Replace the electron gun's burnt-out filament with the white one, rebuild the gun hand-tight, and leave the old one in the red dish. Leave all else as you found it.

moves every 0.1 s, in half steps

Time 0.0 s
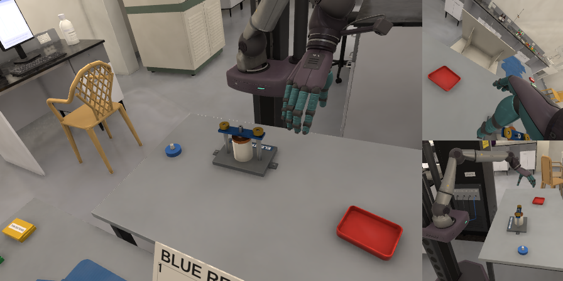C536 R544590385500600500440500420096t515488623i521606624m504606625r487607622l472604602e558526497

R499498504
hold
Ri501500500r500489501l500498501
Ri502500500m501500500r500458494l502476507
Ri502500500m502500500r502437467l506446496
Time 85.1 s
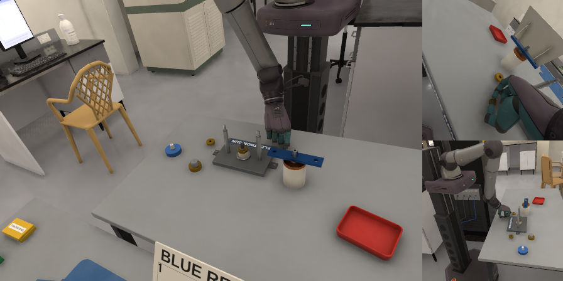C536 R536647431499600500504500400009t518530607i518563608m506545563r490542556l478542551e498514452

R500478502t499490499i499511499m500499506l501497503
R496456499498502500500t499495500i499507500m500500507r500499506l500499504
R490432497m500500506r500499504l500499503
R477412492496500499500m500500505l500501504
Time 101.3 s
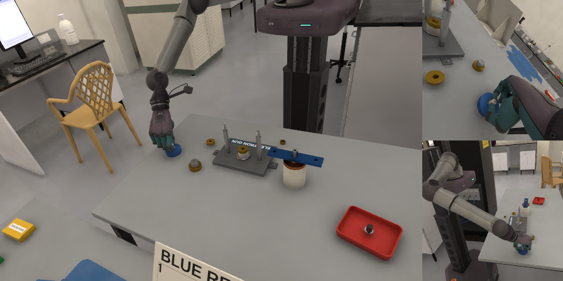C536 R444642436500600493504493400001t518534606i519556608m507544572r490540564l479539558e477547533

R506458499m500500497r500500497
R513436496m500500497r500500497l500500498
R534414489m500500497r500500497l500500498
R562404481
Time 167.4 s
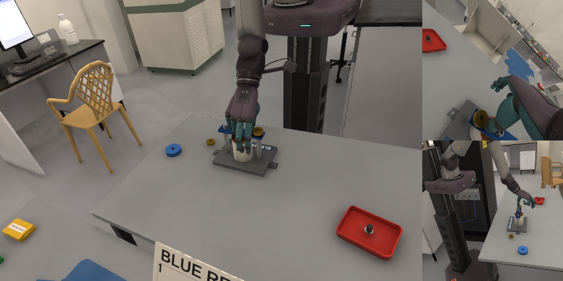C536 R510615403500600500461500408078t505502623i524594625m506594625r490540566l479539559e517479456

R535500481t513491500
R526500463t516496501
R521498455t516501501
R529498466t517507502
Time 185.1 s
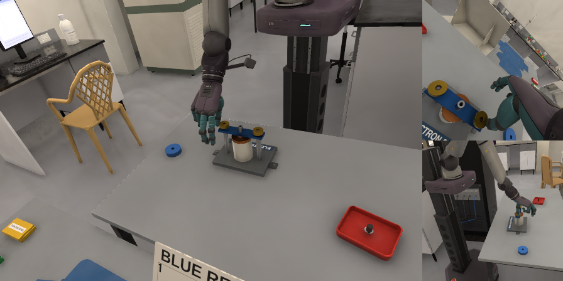C536 R486613415499600501461500408074t503505623i524594626m506594625r490540566l479539559e503479471

R534504489t509482499
R521502471t512490500
R508502463t513498501
R490500462t512504502
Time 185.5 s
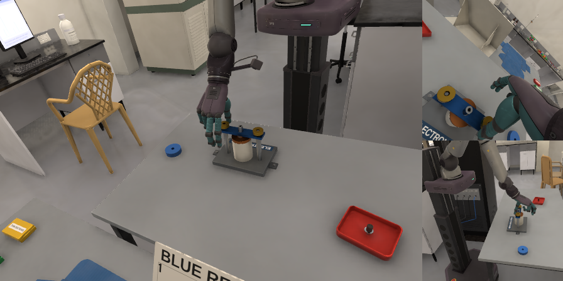C536 R490614412500600501462501408093t513486622i524594626m506594625r490540566l479539559e506479467

R477498466t507509502
R468498485t500512502
R465498503t495512501
R470498522t492510501
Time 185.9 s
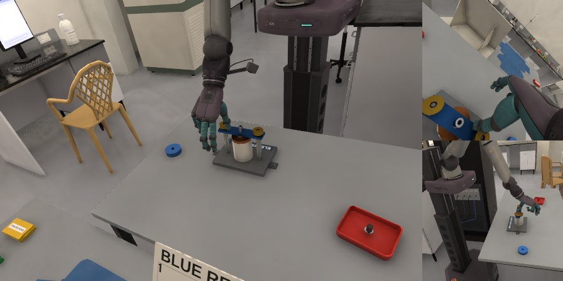C536 R487614407500600501461501408084t528495623i524594626m506594625r490540566l479539559e505481467

R479500533t488508501
R489502533
Rt486496500
R502504516t488490499
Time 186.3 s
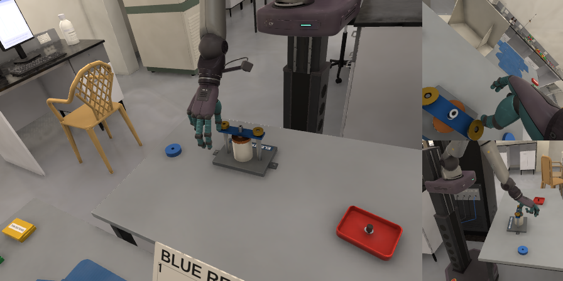C536 R483614411500600501461501408069t514510625i524594626m506594625r490540566l479539559e502480470

Rt491487499
Rt496487498
Rt500488499
Rt503491499
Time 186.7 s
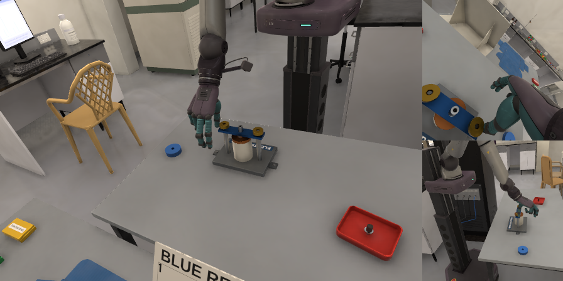C536 R484614412500600501461501408081t507498623i524594626m506594625r490540566l479539559e502481471

R503500507t505494500
R511500518t507496500
R520500525t508497500
R531500525t510498500
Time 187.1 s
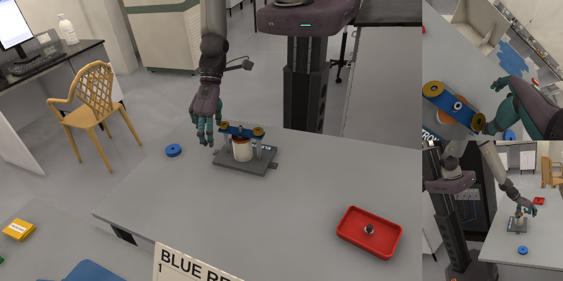C536 R485614414500600501462500408083t508496623i524594626m506594625r490540566l479539559e502480471

R534500513t511499500
R533500497t511501501
R527500480t510503501
R515500468t508505501
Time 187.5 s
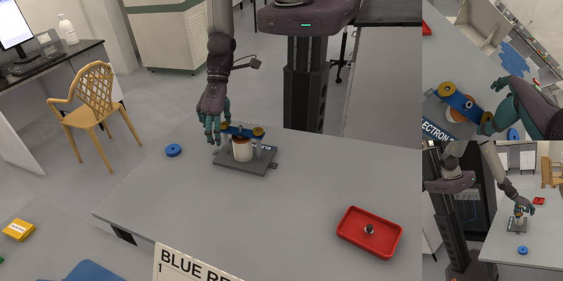C536 R490614414500600501462501408086t519492623i524594626m506594625r490540566l479539559e504479469

R500498462t504507501
R483498465t500507501
R473498476t496507501
R469498491t494506501
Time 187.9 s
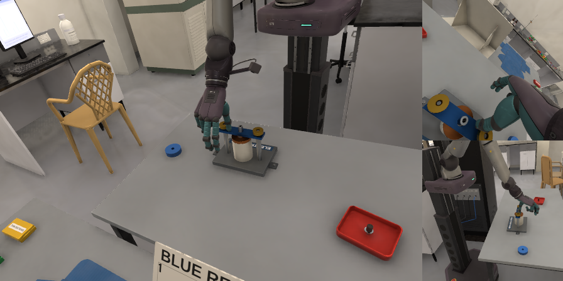C536 R488614408500600501461501408079t524500624i524594626m506594625r490540566l479539559e505481466

R468500509t492504500
R476500525t490502500
R486500536t491499500
R504500543t492495499
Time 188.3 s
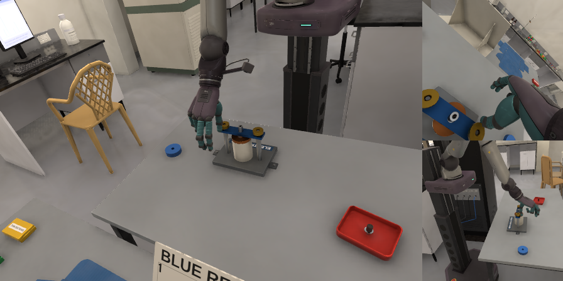C536 R484614410499600500461500408069t515510625i524594626m506594625r490540566l479539559e502481469

R518502543t494491499
R531502535t498487499
R537502522t503485499
R536502499t508486499
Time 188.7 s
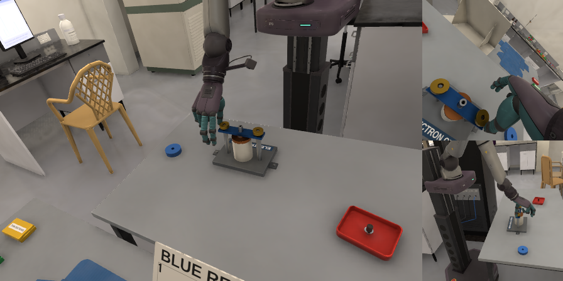C536 R487614415500600501461500408081t505498623i524594626m506594625r490540566l479539559e502480471

R531500480t511491500
R524500463t511497500
R511498453t511502501
R491498450t508507501
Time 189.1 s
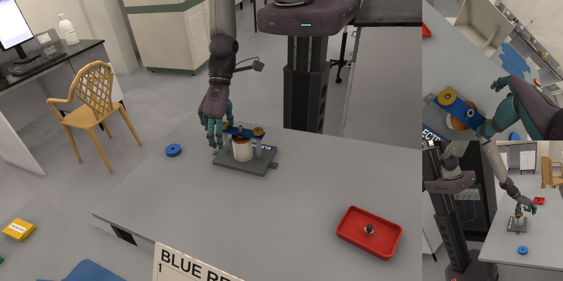C536 R491614409500600501462501408088t519491623i524594626m506594625r490540566l479539559e506480466

R470498459t502509501
R454498485t499507501
R450498513t496504501
R464498539t496502501
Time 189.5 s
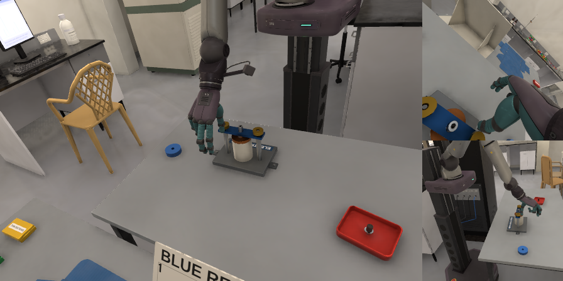C536 R483614407500600501461501408080t518499624i524594626m506594625r490540566l479539559e503482467

R488498551498500500500
R513498548t498500500
R528500541
Rt501494499
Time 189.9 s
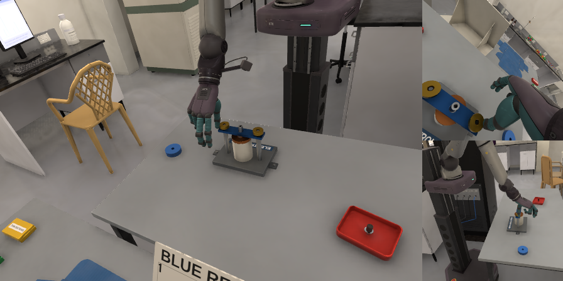C536 R484614414499600500462500408074t510505625i524594626m506594625r490540566l479539559e501481472

Rt504492499
R512500504t507492500
Rt509494500
Rt509496500
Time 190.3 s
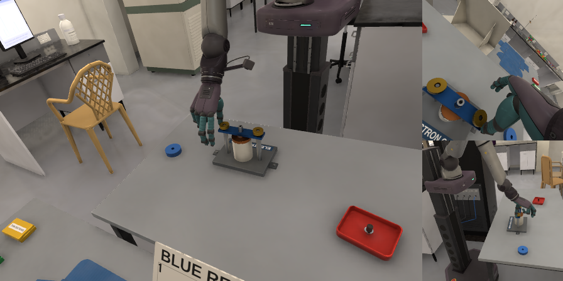C536 R485615415500600500462500408083t511496624i524594626m506594625r490540566l479539559e501480472

Rt509499500
R512498502t509501501
R522498503t509503501
R531498497t508505501
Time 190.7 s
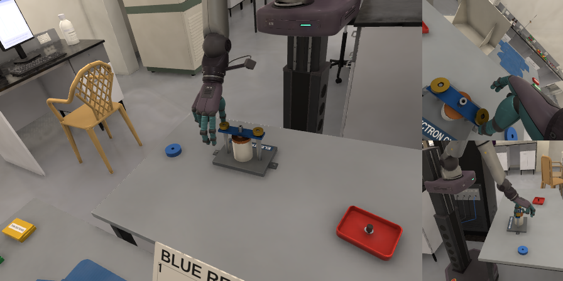C536 R486615416500600500462500408086t514493624i524594626m506594625r490540566l479539559e501480472

R531498484t507506501
R525498469t504507501
R517498458t502508501
R501498452t499508501
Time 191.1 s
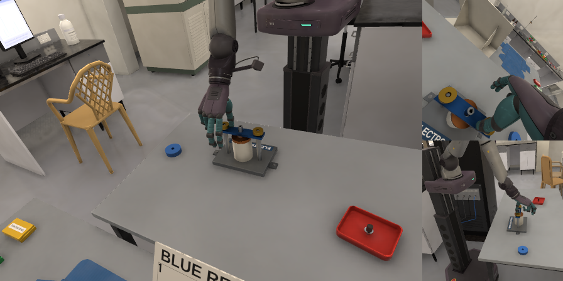C536 R491615411500600500461500408080t522499624i524594626m506594625r490540566l479539559e505480467

R481498453t497507501
R464498470t495501500
R448498494t495498500
R454498523
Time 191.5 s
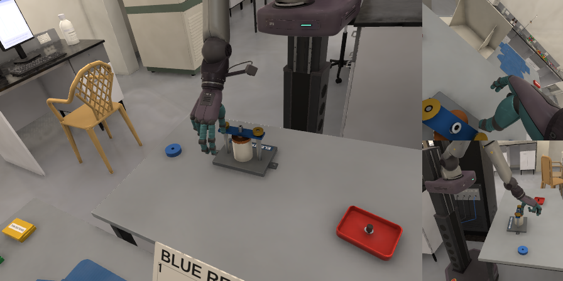C536 R484615406500600500461500408078t516501625i524594626m506594625r490540566l479539559e504482466

R471498544t498498500
R498498552
R521498548
R535500534
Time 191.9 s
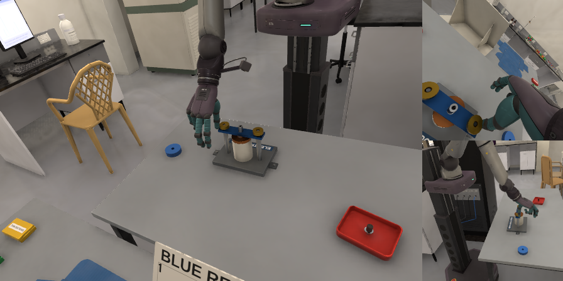C536 R483614413500600500461500408075t512504625i524594626m506594625r490540566l479539559e500481472

R541500522t503494499
R541502508t506491499
R539502494t511487499
R538502477t516484499
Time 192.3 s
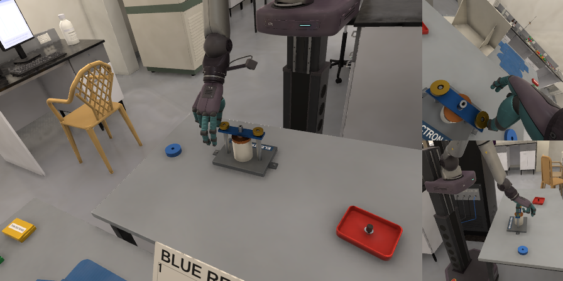C536 R487614414499600500462499407073t500506623i524594626m506594625r490540566l479539559e502480471

R534502463t521483500
R540502466t526487500
R549502481t532492502
R556500504500496498500t537498503
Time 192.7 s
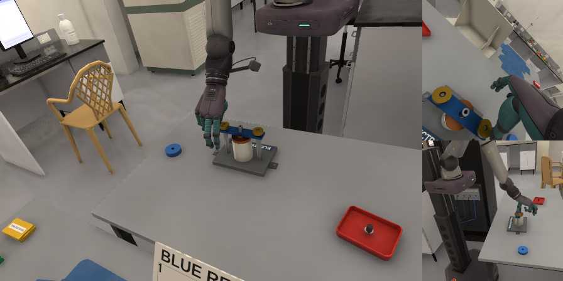C536 R489614411499600500464500407086t490493618i524594626m506594625r490540566l479539559e504480467

R554500528500482498500t544500504
R541504549501468496500t546504504
R503506561498460500500t514509501
R483500560498458498500t488506502
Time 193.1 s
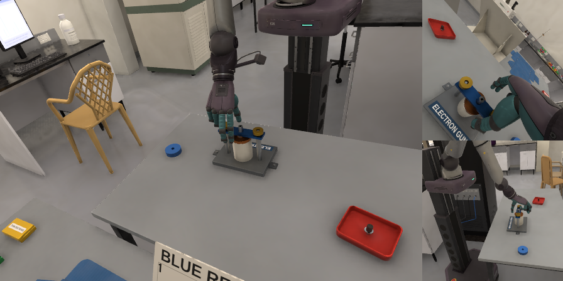C536 R496615418500600501483501401082t531497623i524594626m506594625r490540566l479539559e499481475

R479496543498458500500t484503502
R484496524498458500500t487502501
R488498510500458500500t494501500
R489496506500468500500
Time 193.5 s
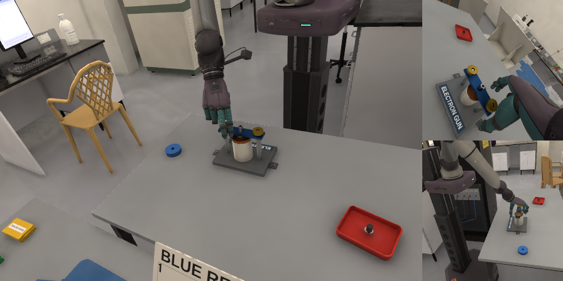C536 R493615422500600501508501400080t515499625i524594626m506594625r490540566l479539559e485490499

hold
hold
R502498500498498500500
hold
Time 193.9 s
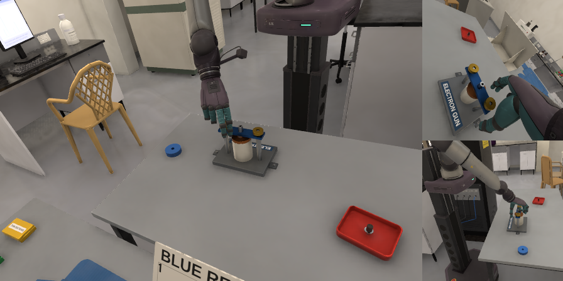C536 R492614423500600500513500401080t515499625i524594626m506594625r490540566l479539559e480497508

hold
hold
R502500500t500506500i499494500m500493500
R502502500t500510500i499489500m500488500
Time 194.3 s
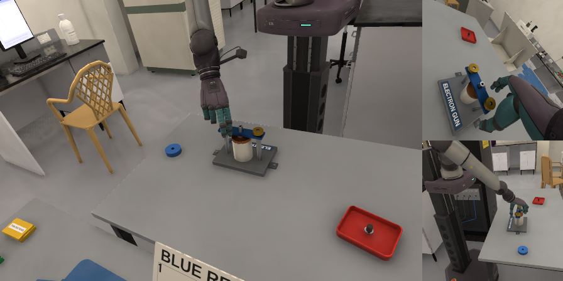C536 R492614423500600500513500401073t515502625i524590626m506591625r490540566l479539559e480497509

Rt500510500i500490500m500488500
Rt500510500i500490500m500488500
Rt500509500i500489500m500488500
Rt500509500i500488500m500488500
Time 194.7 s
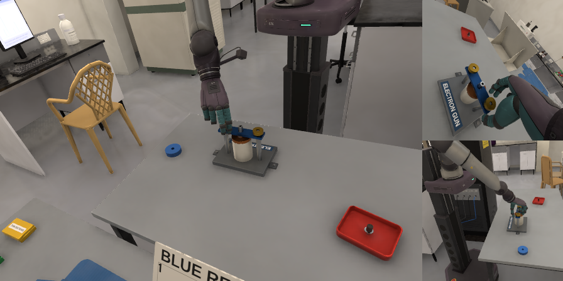C536 R492614422500600500513500401046t515515625i524576626m506574626r490540566l479539559e480497509

Rt500509500i500487500m500487500
Rt500510500i500487500m500487500
Rt500511500i500495500m500494500
Rt500512500i500499499m500494500
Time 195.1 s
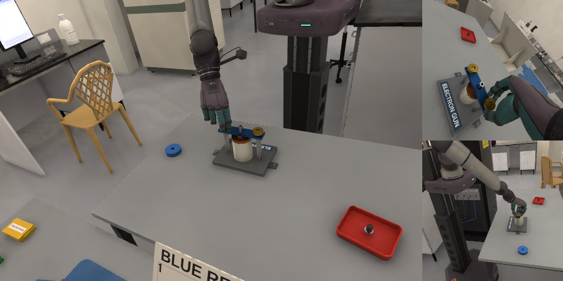C536 R492614422500600500513500401028t515523625i524569627m506563626r490540566l479539559e480497509

Rt500506498i499491497m500496498
R504500503500504500500t501516495i498484496m499490496r500500498l501501498
R506502501502524498500t502526490i498481495m499484492r500500497
R506502501502548498500t502526491i498486496l501500497e582396349
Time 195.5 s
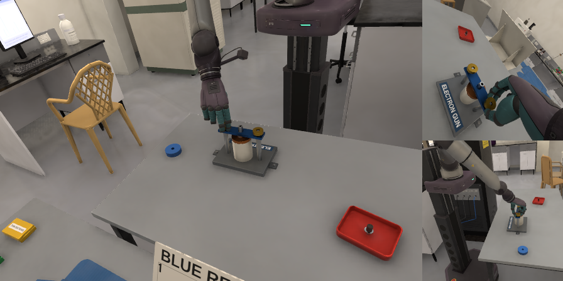C536 R492615422500600500509500400021t515526624i524563625m506562626r490540564l479539558e481495505

R504500501502568500500t503529489i498486495m499484492r500500497l501500497
R500498502500578502500t506529489r500500497
R497498504499580504500t509529489i498489496l500500498
R495496503499576504500t512529490m501483492r500501497l500500498
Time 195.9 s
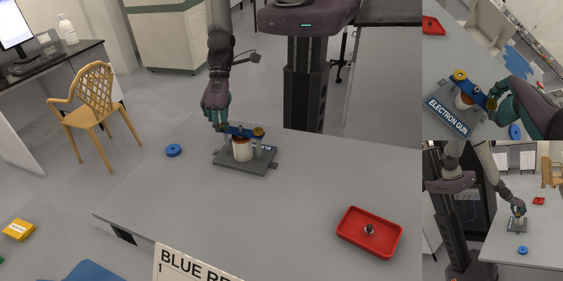C536 R492615422501600500469500405020t507527623i524560624m505563626r490540561l479539555e499479477

R495496505501554504500
R495496505502530502500t516528490i497489496m500482491r500501497l500501498
hold
Rt517529490r500501498l500501498
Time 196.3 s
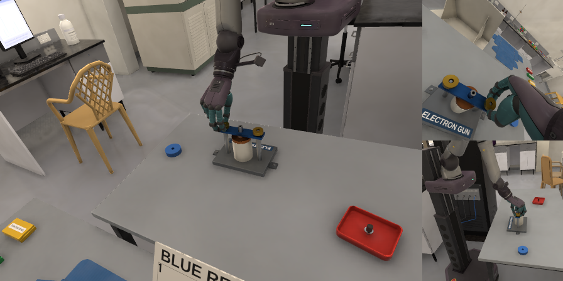C536 R491615423500600500448500415020t510527623i524562625m507561625r490541557l478540552e508477467

hold
Ri497484494m499486493r500501499l500501499
R506498499500512500500
R506498499500530500500
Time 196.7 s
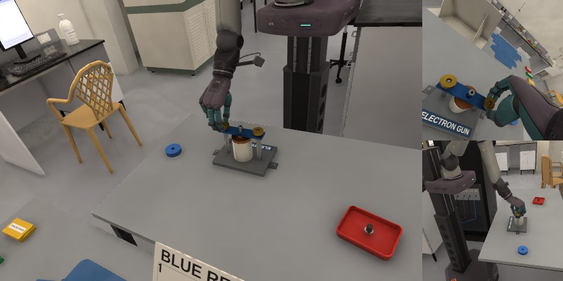C536 R491615423500600500445500416020t512527624i523563625m507560624r490542556l478541551e509477466

R506498501500546500500
R506498501500556500500t514529489m498487494r500501499
R506498501500550500500
R509496497500532500500
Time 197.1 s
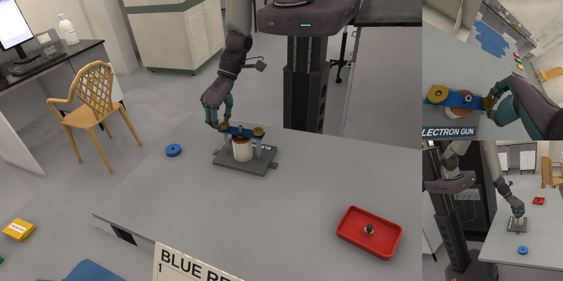C536 R490615424500600500424500435016t511528623i523563625m506556623r490543556l478541551e518477457

Rt515528489i498482493m499493496
hold
hold
Rt517527489m500495498
Rt513521493i497486495m500496499
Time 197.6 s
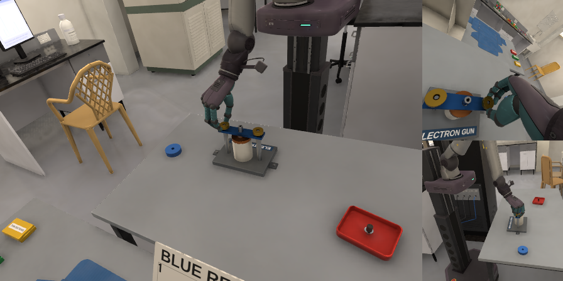C536 R490615424499600500421500438015t511529623i524563625m505555622r490543556l478541551e521477455

Rt505507499i499495499m500499500
Rt500499500i500501500m500501500
R511496494t500497500i500503500m500503500
R509496493500494498500t502496500i500505500m500505500
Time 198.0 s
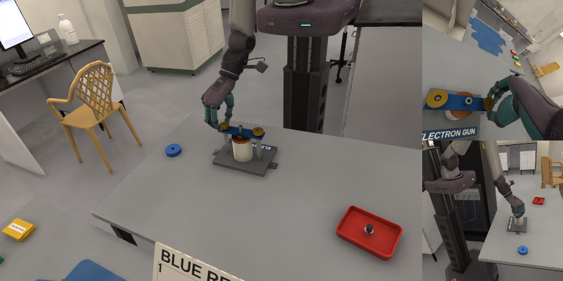C536 R490614423499600500421499438020t509526623i524565626m505558623r490543556l478541551e522476455

R509496495500464498500t504485501i500516500m500521501r500498504l500500503
R507498497500428498500t506483500m501525500l500499503
R504500501500404498500t504490500m501520500r500498507l501498506
R502500502498396498500t502499500i500503500m501506501l500499503
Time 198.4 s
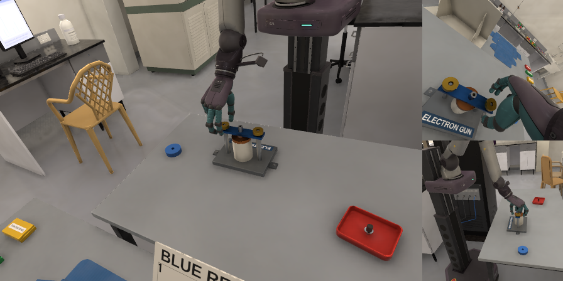C536 R492614422500600501450501413056t515511624i524581626m506584624r490540562l478540556e511476464

R499498504498418500500m501498501r500500504l500500503
R497496504498450502500r500500502l500500502
Rr500500502
Rr500500502
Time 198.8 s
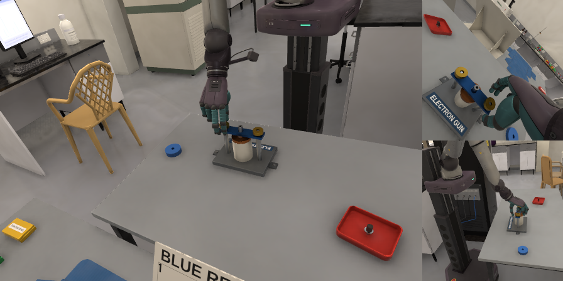C536 R491614422499600500477500403053t515513624i524581626m507581625r490540565l478540558e498479479

Rl501500501
hold
hold
hold
R500498502l500499501
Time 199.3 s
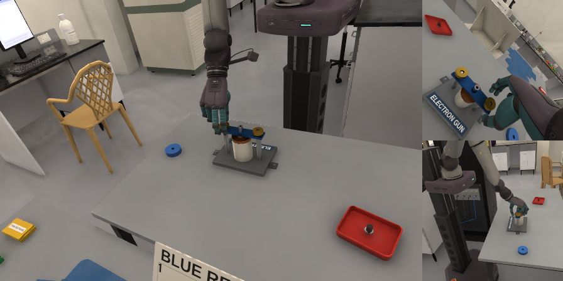C536 R492614422500600500478500403053t515513624i524581626m507580625r490541566l479540559e497480480

hold
hold
hold
R502500502t500508500i500492499m500492500
R502502502t500512500i500488499m500488500
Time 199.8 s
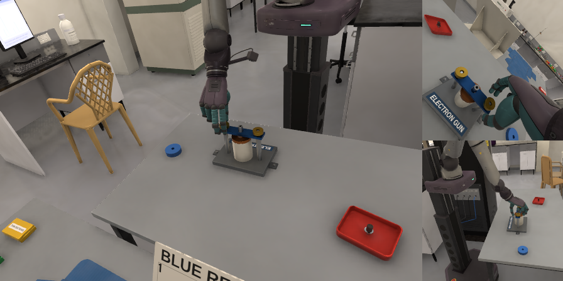C536 R491614423500600500478500403044t515517624i524576625m507576625r490540566l479539560e497480480

R502502502498500498500t500511500i500488500m500488500
Rt500510500i500489500m500488500
Rt500509500i500489500m500489500
Rt500500499i499500500m499500500
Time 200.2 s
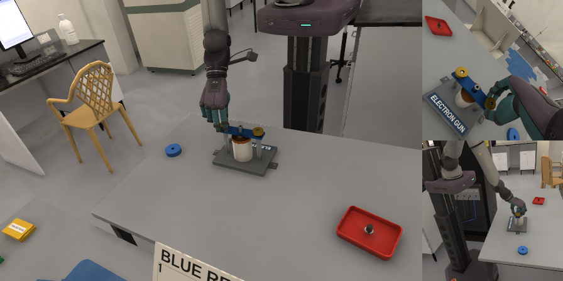C536 R491614423501600500478500403024t515525625i525564626m507564626r490540566l479539560e496480481

Rt501512496i499497498m499498497r500500498l500501498
R502500502500504500500t502524492i498492496m499492495r500500497l501500497
R502498502500522500500t503528490i498488496m500489495l501500497
R500498500500542500500r500500497l501500497
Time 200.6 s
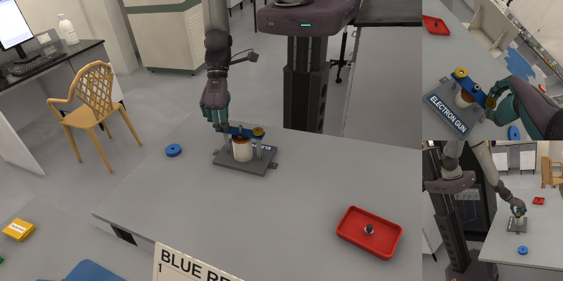C536 R492615423501600500472500404021t514528623i524564625m506564624r490540563l479539557e497480479

R500498500500558502500t504528490i498486496m500487495r500500497e572480414
R498496500500564502500m499486495l500500498
R498496502500566502500t508528490r500500497l500500498
R495496503502564502500
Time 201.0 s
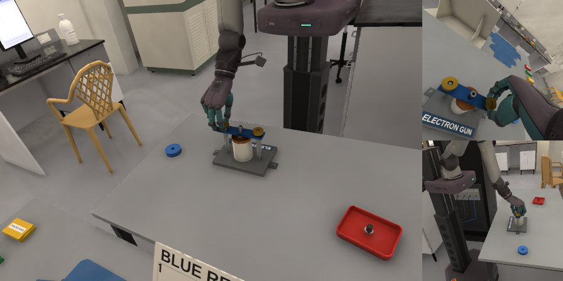C536 R492615423501600499440500420020t509528623i524562625m506563624r491540560l479539554e509477466

R497498504502546502500t512529490m499486494r499500497l500501498
hold
R500498502500510500500t514529490r500501498l500501498
hold
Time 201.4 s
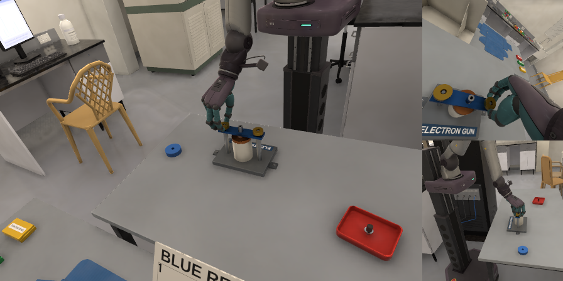C536 R491615423500600500429500430019t508528623i525563625m506562624r490541557l479540552e516477459

Rt516529489i497487495l500501499
Rr499501499
Rt509515496i498493498m500494498r500501500
R502496500t499500500i500500501m500500501r500499500l500499500
Rt500498500i500502500m500502500r500499500
R502496502t500496500i500504500m500504500
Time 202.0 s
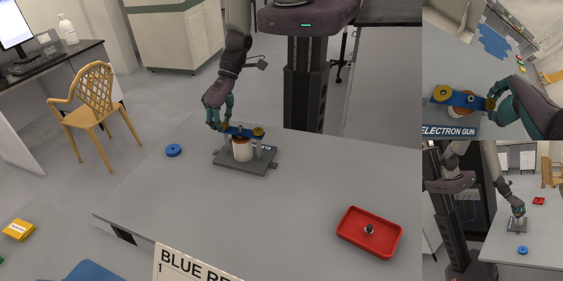C536 R491614423500600500428500430022t507526623i525564625m506563625r490541557l478541551e516476459

R501490504500498500500t503491500i500511500m500511500r500500502l501500502
R501480506500494500500t507483500i500518500m500518500r500500504l501500503
R500464514500488500500t506487501i499514500l500499503
R501450531500484500500t505493501r500500506l500499505
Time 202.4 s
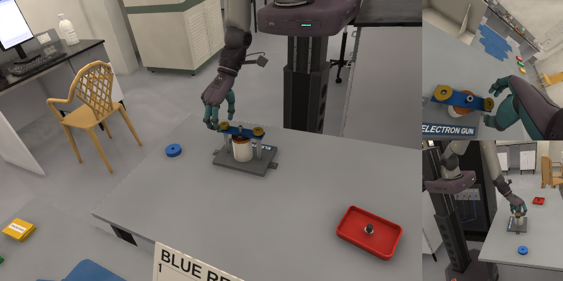C536 R492612423500600500430500428054t512512624i525580625m506580625r490540560l479540554e517474461

R504440553500482500500t502499500
R506438580500482500500t501501500r500500504l501500504
R507442598500480500500
R507450610500480500500r500500501
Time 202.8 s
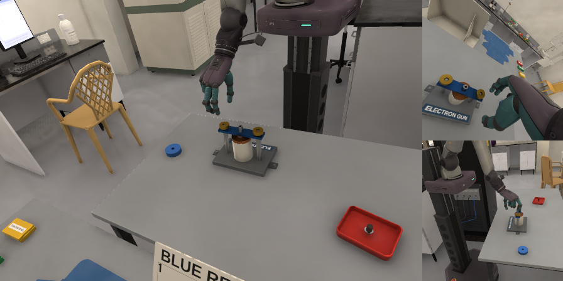C536 R492602434500600500438500421056t514511624i524582625m506583625r490540565l479539559e516465477

R509456611500480500500r500500501
R510462607500480500500
R508468592500482500500
R507474576500484500500
